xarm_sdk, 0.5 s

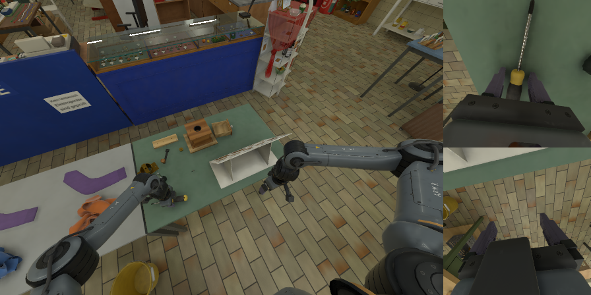R 317 -338 159, 0 0 -100, 0 -100 0, 94. L 506 147 16, 0 0 -100, 96 -27 0, 48. Base. Camera 222 -29 875, 48 -22 -85, -42 -91 0
right.set_servo_cartesian([317.2, -337.7, 159.0, -180.0, 0.0, 0.0])
right.set_gripper_position(850)
left.set_servo_cartesian([506.2, 146.8, 15.8, -179.8, 0.0, 74.2])
left.set_gripper_position(438)
base.move(0.0, 0.0, 0.0)

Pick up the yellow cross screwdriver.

right.set_servo_cartesian([317.3, -337.7, 159.0, -180.0, 0.0, 0.0])
left.set_servo_cartesian([506.9, 146.9, 15.6, -179.9, 0.0, 74.2])
left.set_gripper_position(76)
base.move(0.0, 0.1, 0.0)
